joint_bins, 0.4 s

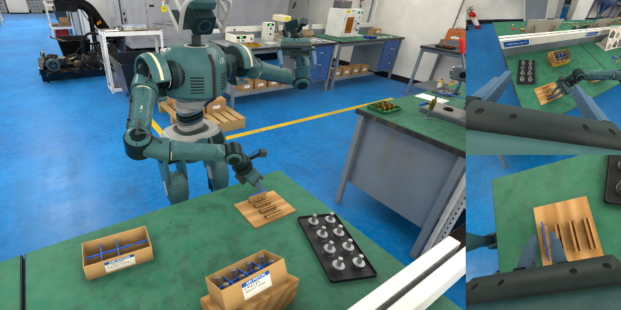R joints 62 34 -81 94 -97 53 -30, 471 -21 77, 7 56 -82, 99 -12 1, 22. L joints 60 57 -7 132 -91 88 22, 398 200 487, 68 -55 -48, -64 -76 -4, 110. Torso joints 486. Base. Camera 1081 -675 726, -66 56 -51, 63 78 4

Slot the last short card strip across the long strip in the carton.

120 113 124 112 119 117 128 51 128 128 128 128 128 128 128 255 128 128 128 128
